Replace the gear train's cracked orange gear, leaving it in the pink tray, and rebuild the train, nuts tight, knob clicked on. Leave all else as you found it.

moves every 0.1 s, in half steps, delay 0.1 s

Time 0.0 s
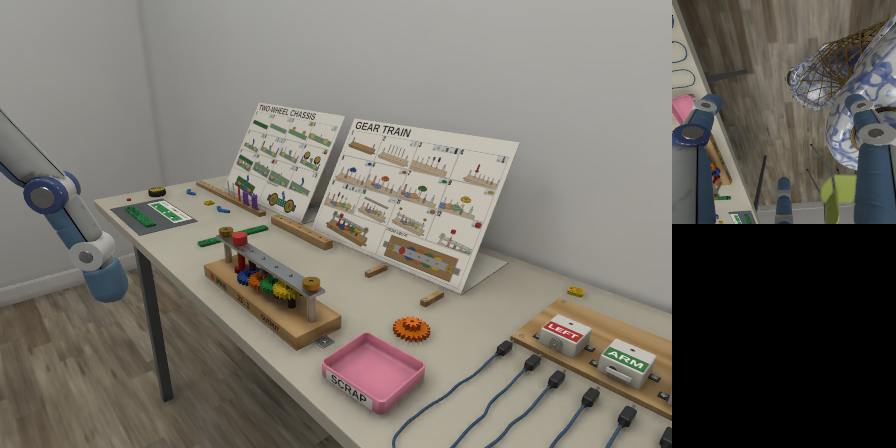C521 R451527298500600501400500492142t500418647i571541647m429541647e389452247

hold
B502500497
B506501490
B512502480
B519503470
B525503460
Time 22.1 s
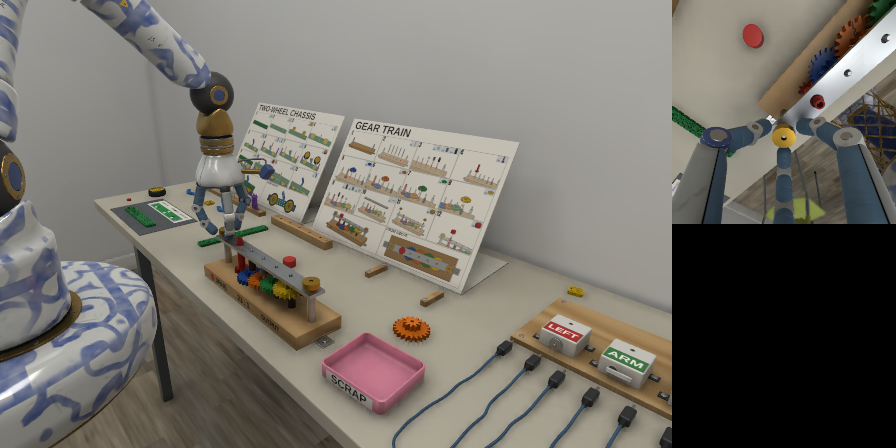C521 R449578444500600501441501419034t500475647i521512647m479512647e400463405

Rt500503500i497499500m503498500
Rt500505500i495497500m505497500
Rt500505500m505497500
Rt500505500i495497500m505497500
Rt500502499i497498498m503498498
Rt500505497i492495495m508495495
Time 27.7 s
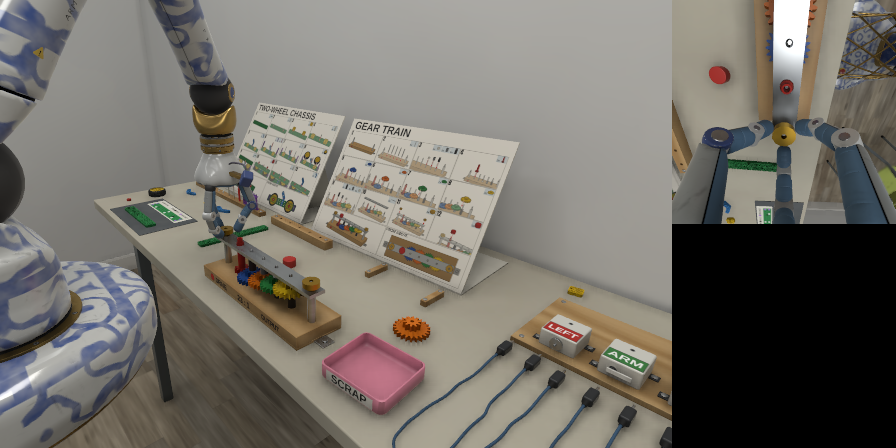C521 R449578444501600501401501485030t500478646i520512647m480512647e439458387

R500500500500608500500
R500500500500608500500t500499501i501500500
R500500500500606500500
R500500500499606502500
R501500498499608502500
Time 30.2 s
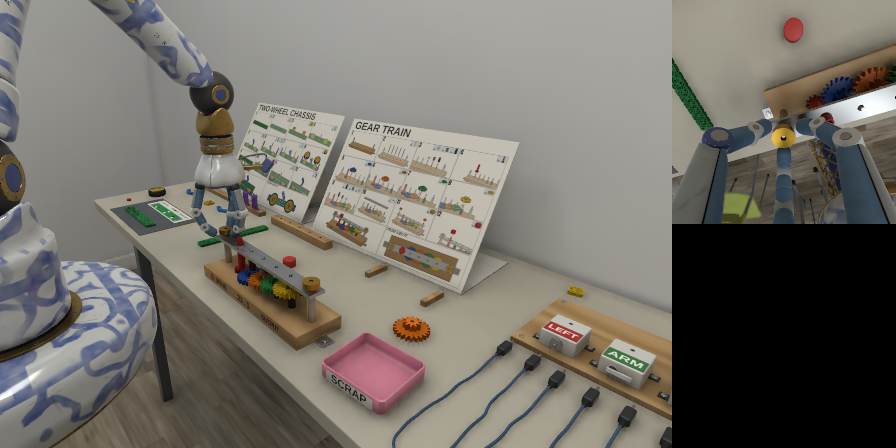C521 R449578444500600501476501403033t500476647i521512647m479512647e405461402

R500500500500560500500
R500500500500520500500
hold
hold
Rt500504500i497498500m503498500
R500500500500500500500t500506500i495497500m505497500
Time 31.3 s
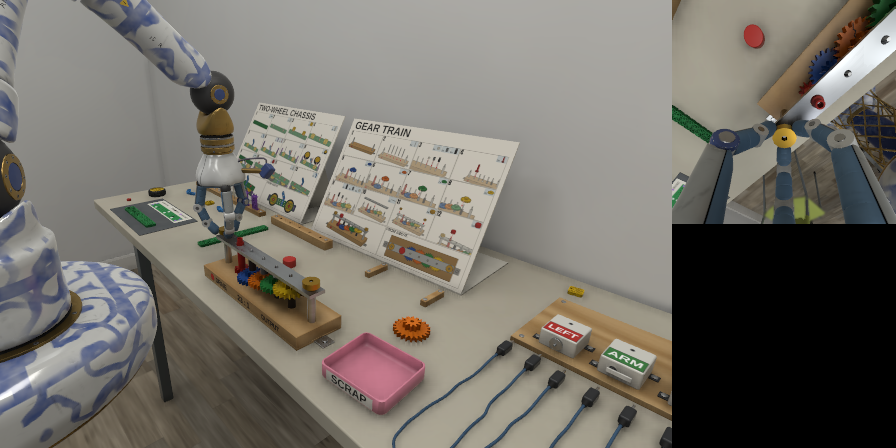C521 R449578444500600501442501419024t500481648i517510647m482510647e401463405

R501498498500454500500t500507496i491495495m510495495
R501498498500412500500t500507497m509495496
R501498498498394499500t500508497m510495496
R500498500500392500500t500509497i490493495m512495495
R500498500500390500500t500510495i489493494m514494493
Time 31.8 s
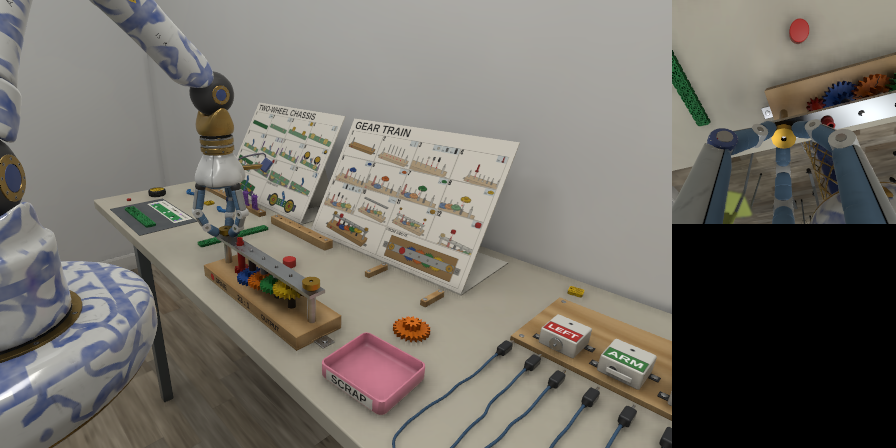C521 R449578444501600500503500400022t500481646i516510646m482509646e405461402

R501498498500390500500t500510495i488492493
R500498500500390500500
R500498500500390500500i488492494
R500498500500390500500t500510496
R500498500500390500500
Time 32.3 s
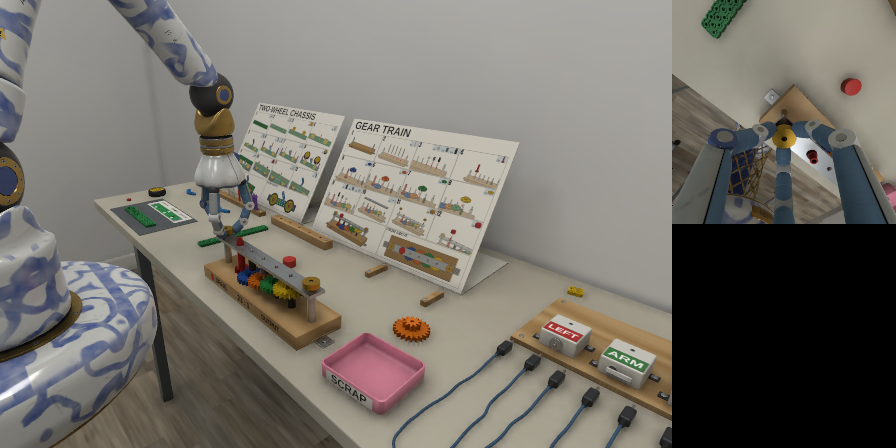C521 R449578444501600501588500452022t500482646i516510646m483509646e413458398

R500498500499390502500
R500498500497390501500
R500498500500390500500
R500498500500390500500
R500498500500390500500
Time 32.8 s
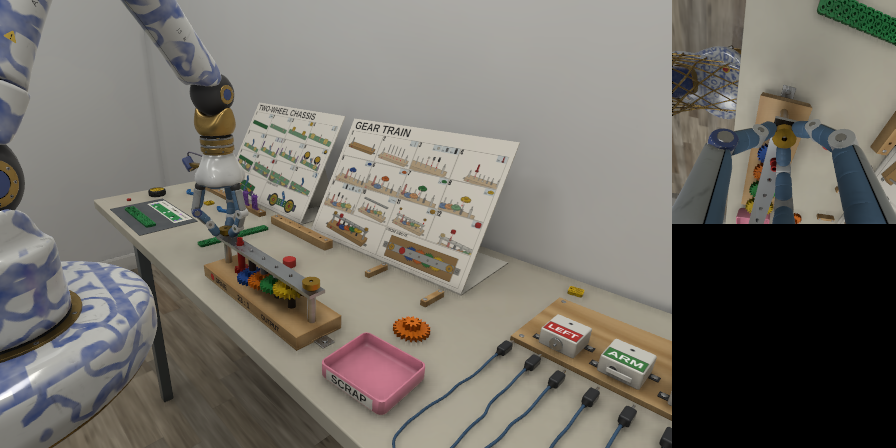C521 R449578444500600501585499552022t500482646i516510646m483509646e421457395

R500498500500390500500
R500498500500390500500
R499498502500390500500
R499498502500390500500
R500498500500390500500e516502493
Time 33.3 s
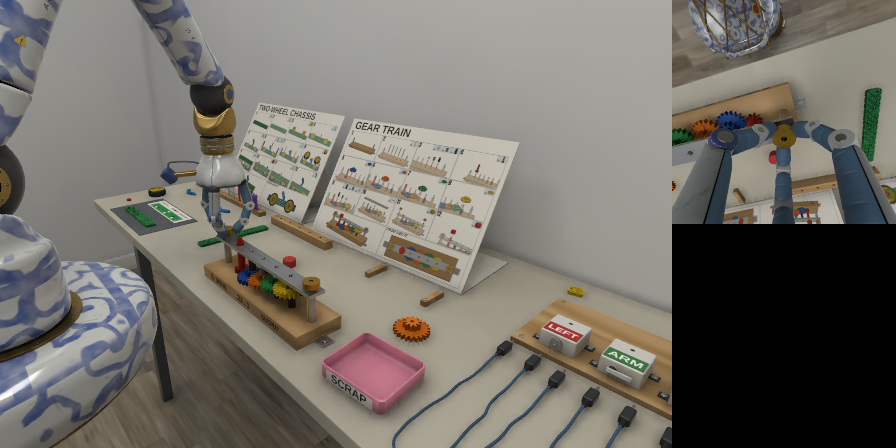C521 R449578444501600501498499600022t500482646i516509646m483509646e427457392

R500498500500390500500m514495493
R497498501500390500500
R498498499500390500500
R498498499500390500500
R498498499500390500500
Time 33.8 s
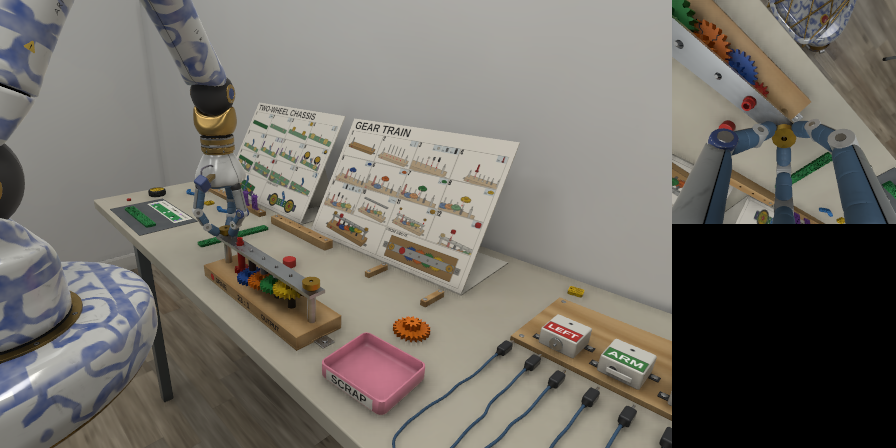C521 R449578444500600501412500548022t500482646i516509646m483509646e433457389

R498498499500390500500
R498498499500390500500
R498498499500392500500
R498498499500392500500
R500498500500390500500
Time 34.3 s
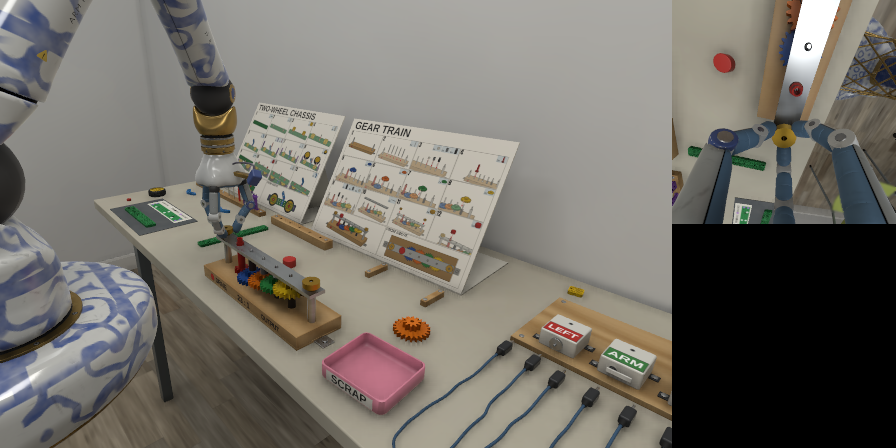C521 R449578444500600501414500449022t500482646i517509646m483509646e440459386

R500498500500390500500
R498498499500398500500
R500498500502436501500
Ri488491493m513494494
R500498500500496500500t500509496i490492494m511495495
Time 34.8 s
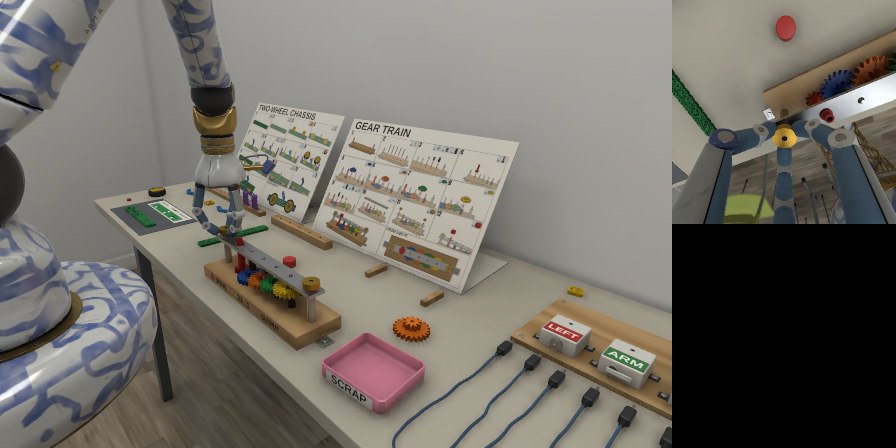C521 R449578444500600500476500403022t500482646i517509646m484510646e448462383

Rt500507497i492494496m509496497
Rt500505498i493495497m507497498
R500496500500502500500t500502499i498498499m502499499
R500496500500506500500t500499500i500500499m500500499
R500496500500518500500t500499500i501500500m499500499
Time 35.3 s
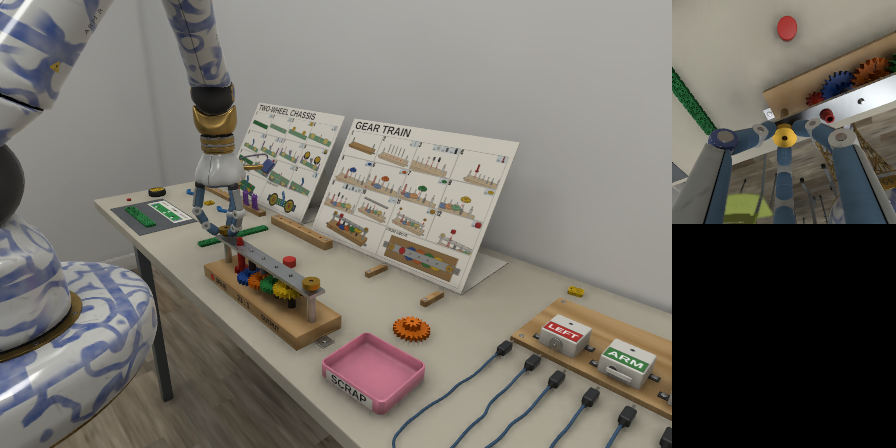C521 R449578444500600500477500403024t500481647i518510647m483510647e448462383

R498496499500536500500t500498500i501501500m499501500
R498498499500566500500t500498500i502501500m498501500
R500500500500592500500t500497500i502502500
R501500498500604500500
R501500498500608500500
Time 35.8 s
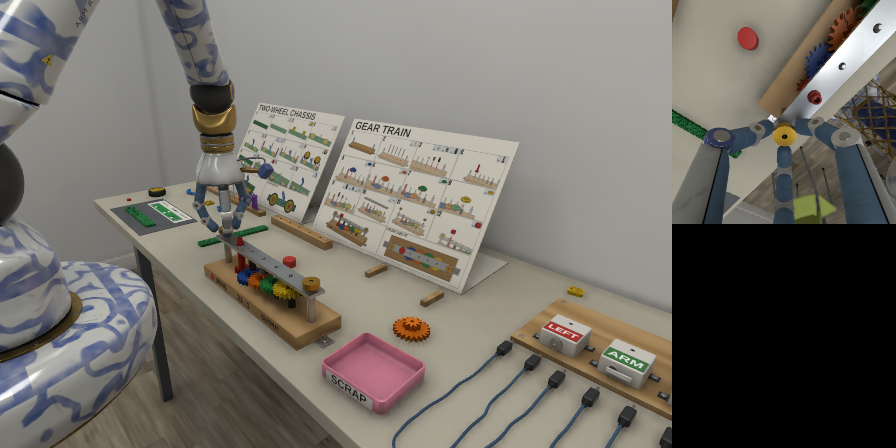C521 R449577444500600501428501431030t500477647i521511647m481512646e444460385

R500500500500608500500t500499500m499500500
R499498502500606500500
R500500500500606500500
R500500500500608500500m499501500
R500500500499608502500
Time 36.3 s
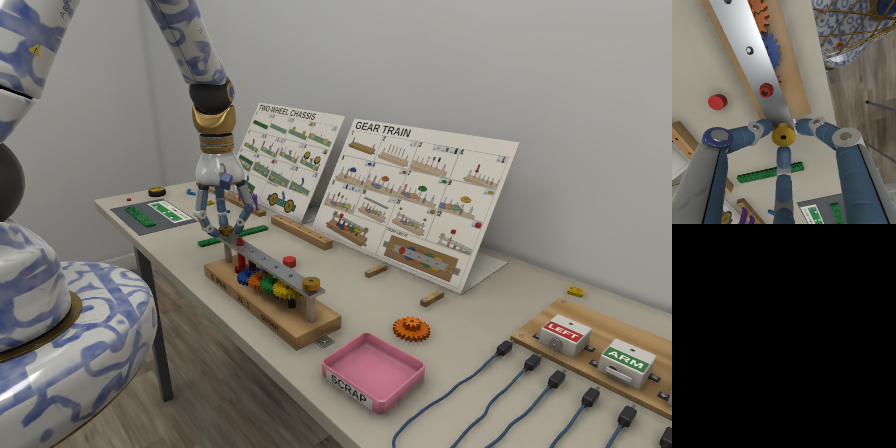C521 R449578444501600501403500526032t500476647i521512647m480512646e436458388

R500500500499608502500
R501500498500606500500
R500500500500606500500
R500500500500608500500
R500500500500608500500
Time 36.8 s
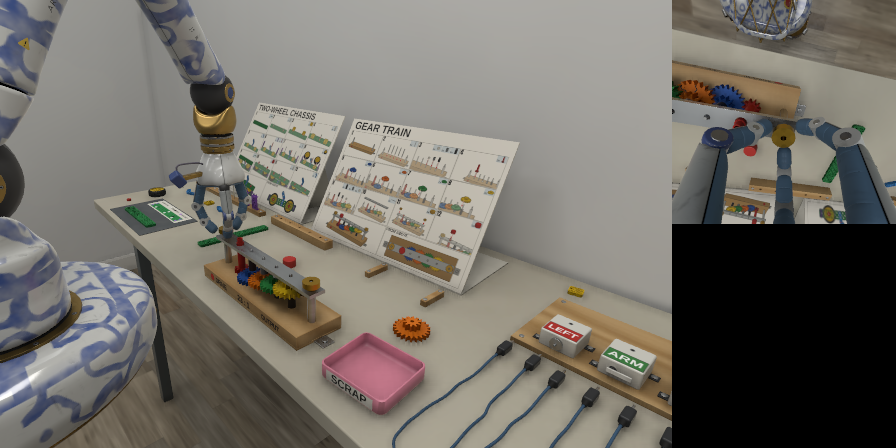C521 R449578444500600501471499596033t500476647i521512647m479512646e430457390

R501498498500606500500
R500498500500606500500
R500500500500608500500
R498502499500608500500e470502515
R501500498500608500500
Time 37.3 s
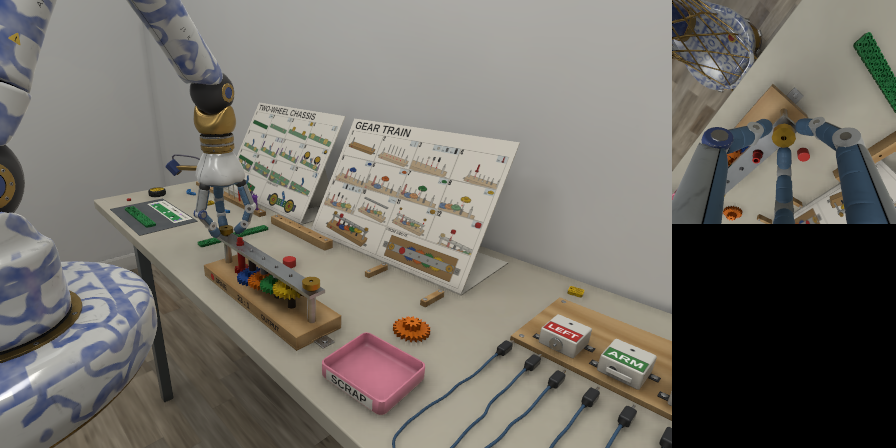C521 R449578444500600501559499581033t500476647i521512647m479512646e424457393

R500498500500608500500
R500500500500606500500
R500500500500606500500
R500500500501608498500
R500500500501608498500
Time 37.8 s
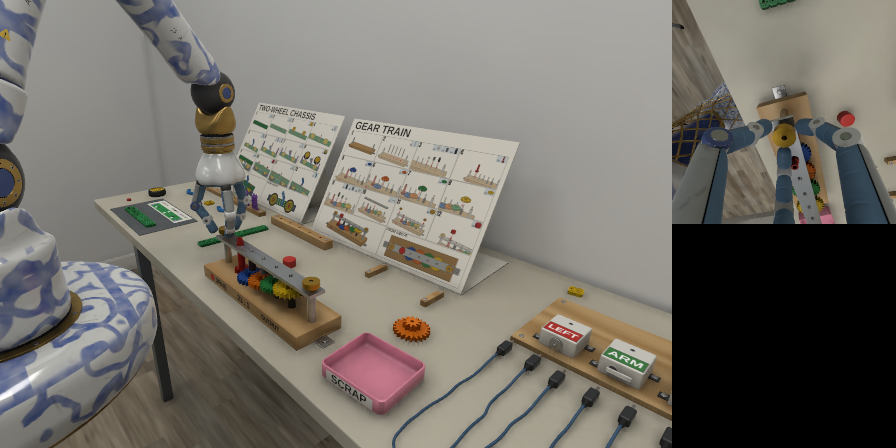C521 R449578444500600500598500482033t500476647i521512647m479513646e417458397

R500500500500606500500
R501500498500606500500
R501500498500608500500
R500500500501608498500
R499500502501606498500
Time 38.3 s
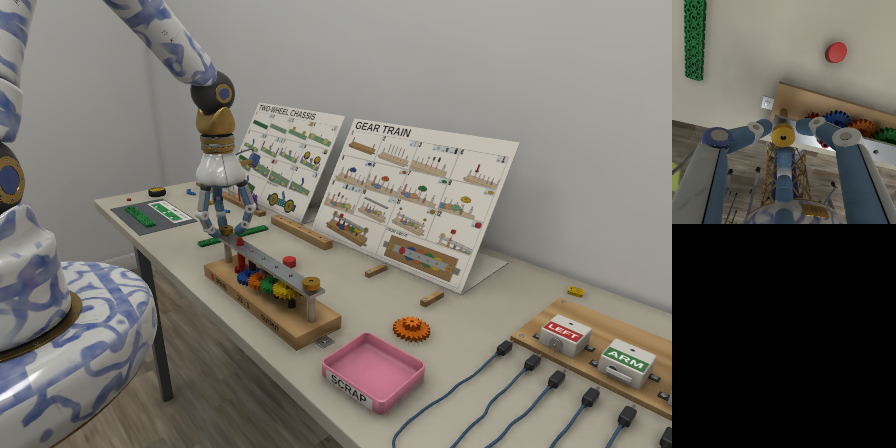C521 R449578444500600501536500407033t500476647i521512647m479513646e410459400

R498500499500606500500
R501500498500606500500
R500500500500600500500
R500500500500562500500
R500500500500522500500
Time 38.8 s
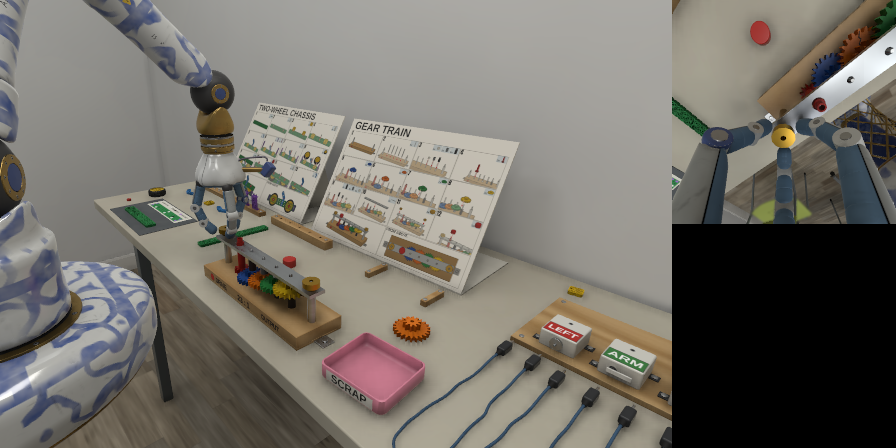C521 R449578444500600501445500416033t500476647i521512647m479513646e402462404

hold
hold
Rt500503500i497499500m502499500
Rt500506500i495497500m504498500
Rm504498500
Ri495497500m504497500
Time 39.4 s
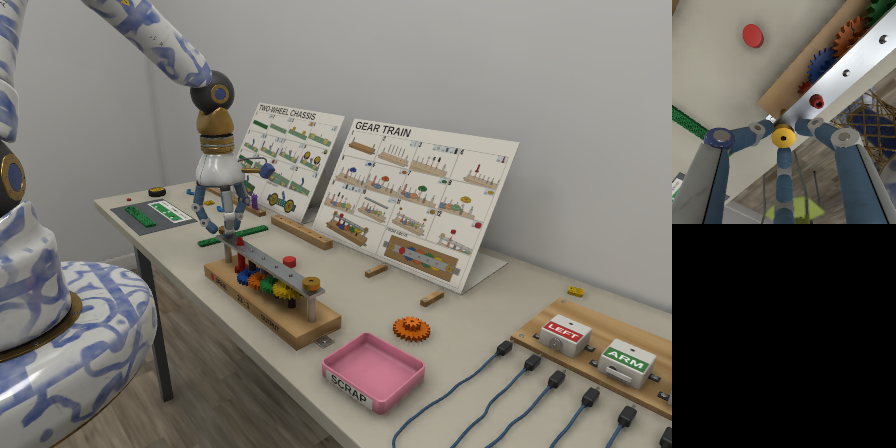C521 R449578444500600501442500419028t500479647i519511647m481512646e401462404

Rt500500499i499500499m504497500
Rt500504498i496498498m502499499
Rt500509496i491495495m507496496
Rt500510496i489493494m509495495
R500498500500492500500i489494495
R500498500500454500500
R500498500500412500500
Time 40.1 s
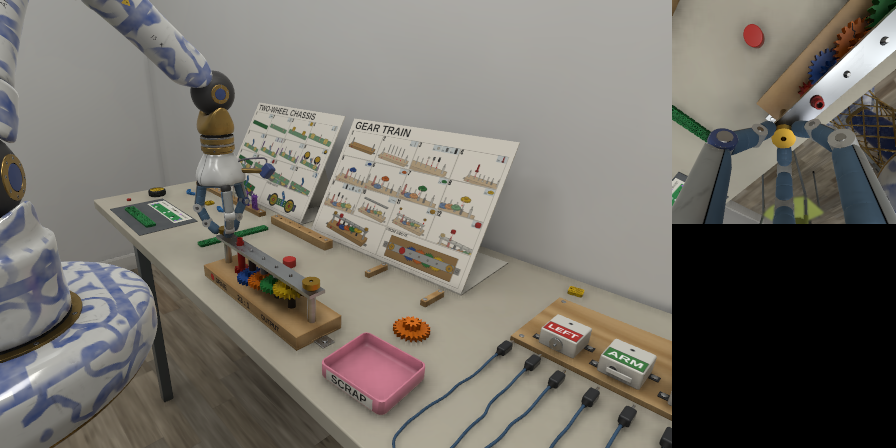C521 R449578444500600500444500417022t500481646i516509646m484510646e402462404

R498498499500394500500i490493495m509495495
R498498499500390500500t500510496i489492494m511494494
R498498499500390500500t500512496i487492494m512493494
R498498499500390500500t500512495i486492493m512493494
R498498499500390500500
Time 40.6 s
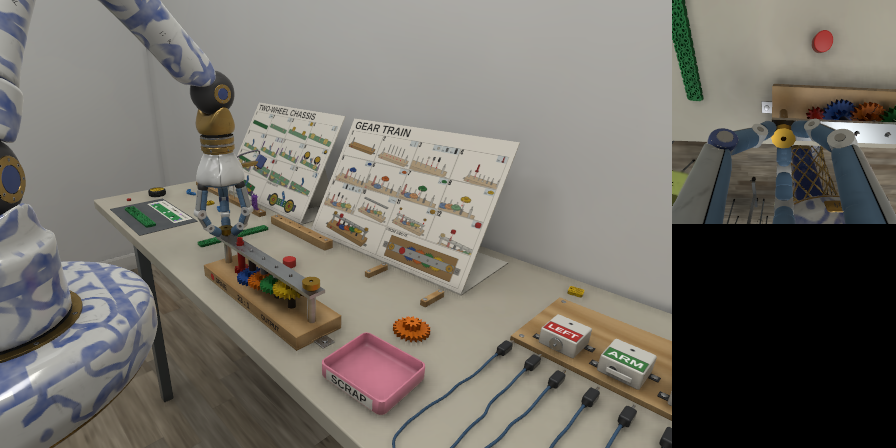C521 R449578444500600501534500406022t500481647i516509646m484510646e409459400

R499500497499390502500
R499500497499390502500
R499498497500390500500
R499498497500390500500
R499500497498390499500
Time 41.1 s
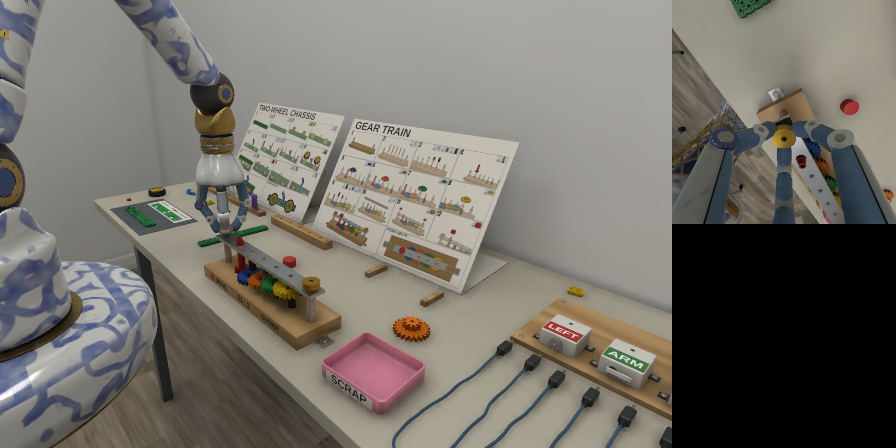C521 R449578444500600501598500482022t500482647i516509647m484510646e417457396

R501500498498390499500
R501498498499390502500
R501498498499390502500
R501500498500390500500
R501500498500390500500e516500493
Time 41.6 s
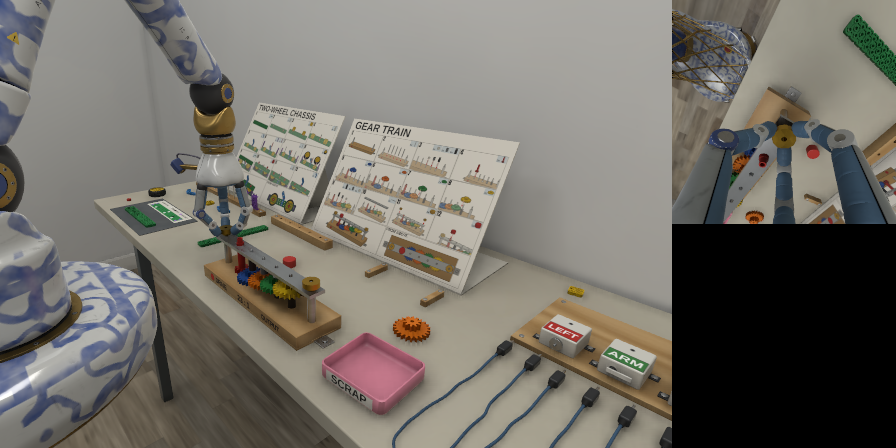C521 R449578444500600501565499576022t500482646i516510647m484510646e423457393

R500498500500390500500i487491493m513492493
R500498500500390500500
R500500500500390500500
R500500500500390500500
R500498500500390500500
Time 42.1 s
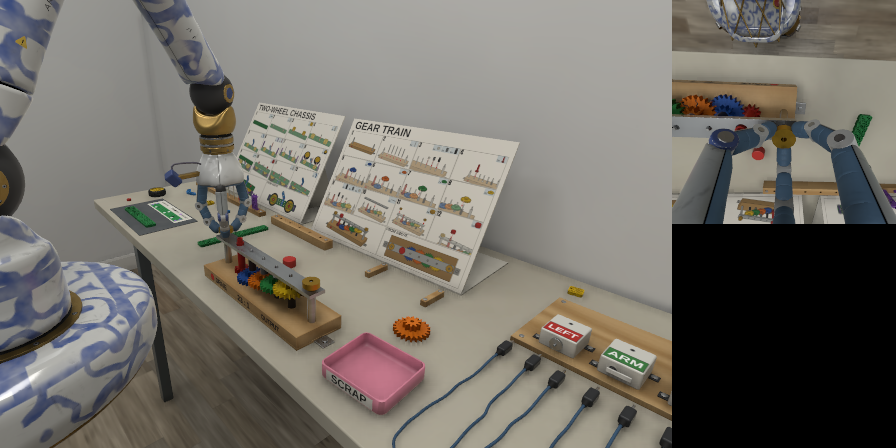C521 R449578444500600501467499594022t500482646i516509646m483510646e429457391

R500498500500392500500
R500500500500390500500
R499500502500390500500
R499498502500390500500m514494493
R499498502500390500500
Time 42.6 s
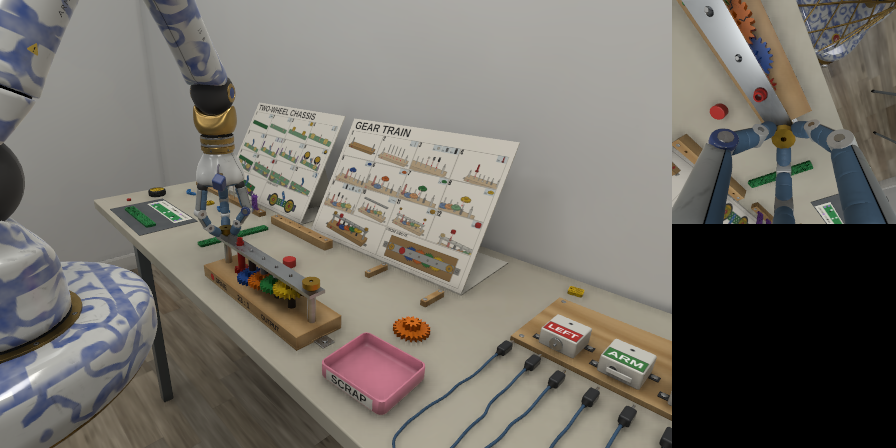C521 R449578444500600500402500519022t500482647i516509646m483509646e436458388

R500500500501390498500
R500500500500390500500
R497500501500390500500
R498498499502390501500
R498498499500398500500i485493493m512492494
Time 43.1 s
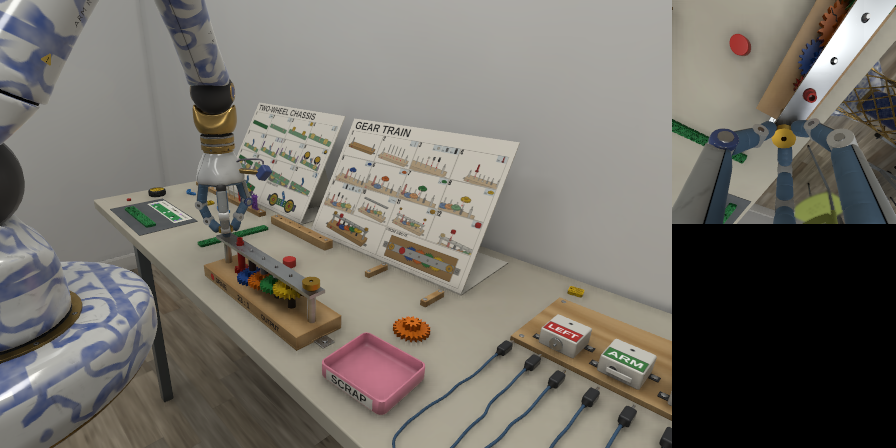C521 R449578444501600500434501425022t500482647i517508647m484511646e444460385

R500496500500438500500
R500496500500478500500
R498496499t500509496i487494494m510493495
Rt500508497i490495495m508494495
Ri489495495m509494495
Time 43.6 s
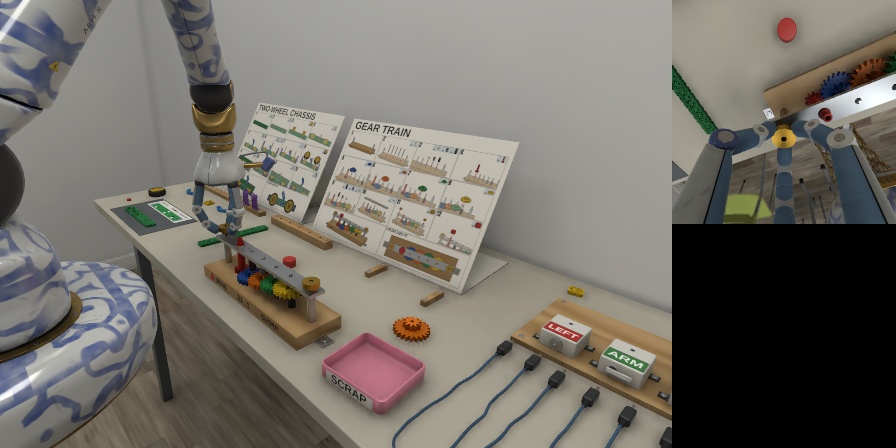C521 R449577444501600500478501402022t500482647i516509647m484510646e448461383

Rt500510496i488494494m511493494
R500496500t500512495i486493493m513492494
R500486500500506500500
R501476503500514500500t500510496i488494494m511493495
R511478513500542500500t500507497i490494495m509494495
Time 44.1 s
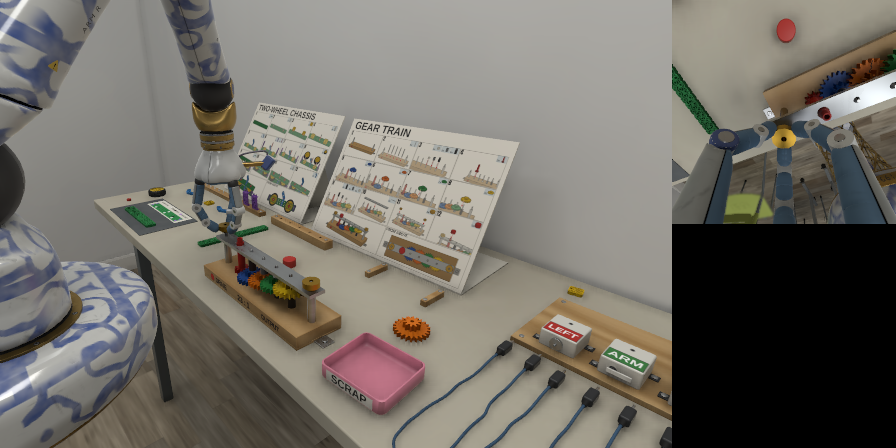C521 R449576444501600500476501403022t500482647i516509647m483510646e447461382

R526486527500572500500
R533494538499592502500t500508497m510493495
R537496540502600501500t500509496i488493494m512493494
R537498540500602500500t500511495i487493493m513492493
R537500540500604500500i486492493
